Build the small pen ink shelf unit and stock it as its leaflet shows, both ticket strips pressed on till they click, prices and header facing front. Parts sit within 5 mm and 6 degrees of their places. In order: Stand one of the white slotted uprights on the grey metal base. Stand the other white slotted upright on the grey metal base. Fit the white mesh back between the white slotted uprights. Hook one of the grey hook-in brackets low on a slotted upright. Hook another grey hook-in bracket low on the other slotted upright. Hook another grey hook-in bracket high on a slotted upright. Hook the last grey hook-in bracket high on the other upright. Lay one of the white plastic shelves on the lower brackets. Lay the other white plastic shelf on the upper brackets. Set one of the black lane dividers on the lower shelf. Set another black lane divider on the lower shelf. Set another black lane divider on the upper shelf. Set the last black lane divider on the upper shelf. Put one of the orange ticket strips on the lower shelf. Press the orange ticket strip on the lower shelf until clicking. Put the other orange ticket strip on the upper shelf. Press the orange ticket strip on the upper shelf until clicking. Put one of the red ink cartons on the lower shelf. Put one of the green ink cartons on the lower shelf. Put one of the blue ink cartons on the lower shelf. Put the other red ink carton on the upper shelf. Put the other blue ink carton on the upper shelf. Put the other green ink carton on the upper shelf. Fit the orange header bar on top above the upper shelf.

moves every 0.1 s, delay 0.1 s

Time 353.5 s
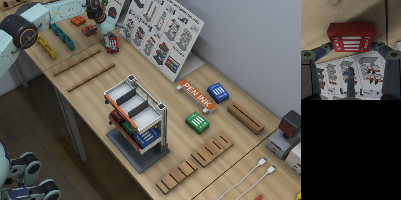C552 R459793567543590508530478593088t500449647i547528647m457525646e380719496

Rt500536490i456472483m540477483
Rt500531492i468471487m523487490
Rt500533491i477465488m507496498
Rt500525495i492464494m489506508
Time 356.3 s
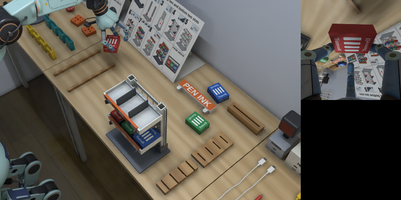C552 R465757526538592489559485580071t500451647i543529647m474515644e377695475

R509469446500515500500t500507499i493489499m494504501
R508469444500515500500i493490500m495502501
R506470444500515500500t500510499i491487499m500499500
R502471444500516501500t500514499i487484498m506496499
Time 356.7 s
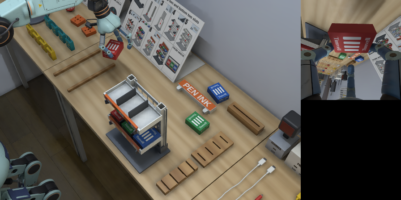C552 R469746505535592483573485567078t500450647i544529647m467520646e375687465

R500471443500516502500t500517498i482481496m511494497
R500472443500515502500m509495498
R501473442501515501500t500514498i485482497m502499499
R504474443501514500500t500511499i489484499m496502502
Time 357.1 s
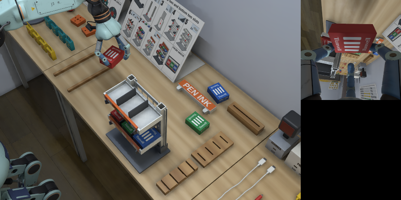C552 R470731476528593476588485546071t500451647i543529647m474515644e373683456

R507476443500512499500t500509499i492487499m493504502
R510480445500510498500t500508499i493488499m493504502
R511484450500509497500t500507499i493489499m494504501
R510492459499507497500t500507500i493490500m495503501
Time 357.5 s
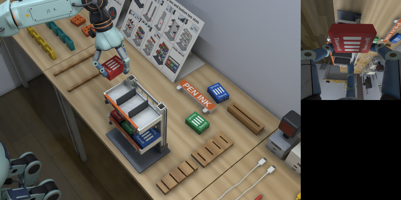C552 R472722454525593473594484530075t500451647i544529647m470517645e375682448

R508499467499505497500t500509499i491488499m499501500
R505506479499503498500t500513499i487485498m505497499
R502510489t500516498i482482496m510494497
R500507497t500517498i481481496m510494497
